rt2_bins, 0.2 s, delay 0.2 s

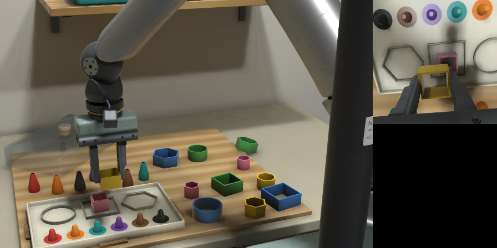R 419 329 85, 0 0 -100, 1 100 0, 38. Base. Camera -519 507 537, 88 -32 -35, -34 -94 0

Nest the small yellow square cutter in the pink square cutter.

0 126 130 126 129 127 130 176 128 128 128
